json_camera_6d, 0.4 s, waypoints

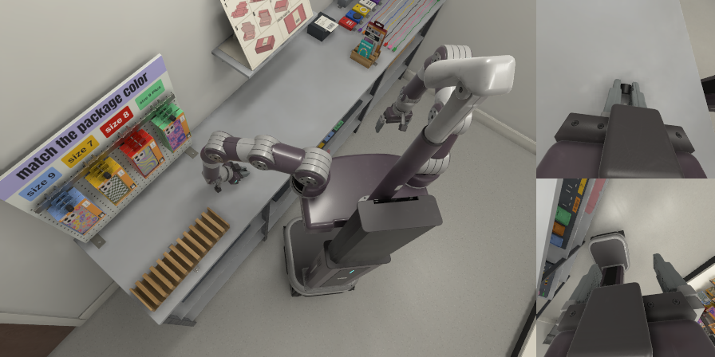R 520 -218 1454, -2 42 91, 99 -8 6, 94. L -107 -31 1575, 56 -8 83, 58 75 -32, 19. Base. Camera 1435, 2 -42 -91
{"right": {"position": [0.520, -0.218, 1.454], "rotation": [-0.103, -0.905, 0.413, 0.994, -0.085, 0.062], "gripper": 0.094}, "left": {"position": [-0.107, -0.031, 1.575], "rotation": [0.595, -0.659, -0.460, 0.579, 0.749, -0.322], "gripper": 0.019}, "base": [0.000, 0.000, 0.000]}

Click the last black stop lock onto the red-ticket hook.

{"right": {"position": [0.520, -0.217, 1.454], "rotation": [-0.103, -0.905, 0.412, 0.994, -0.084, 0.062], "gripper": 0.094}, "left": {"position": [-0.173, -0.057, 1.463], "rotation": [0.373, -0.853, -0.366, 0.854, 0.470, -0.224], "gripper": 0.000}, "base": [0.000, 0.000, 0.000]}
